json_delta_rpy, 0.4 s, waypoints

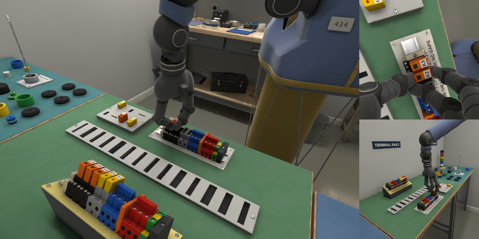R 502 -528 72, -17 4 -99, -74 65 15, 3, tips 0 -16 174, 15 26 179, -15 -8 169. Camera 983 -429 418, -81 -15 -56, -21 98 5

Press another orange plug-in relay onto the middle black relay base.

{"arm": {"position": {"x": -0.4, "y": -1.5, "z": -16.2}, "rotation": {"roll": 0.4, "pitch": 0.9, "yaw": 0.0}, "grip": 0.00, "thumb": {"thumb_x": 0.0, "thumb_y": 36.0, "thumb_z": -22.0}, "index": {"index_x": 0.0, "index_y": -42.0, "index_z": -19.1}, "middle": {"middle_x": 0.0, "middle_y": -12.3, "middle_z": -7.9}}}
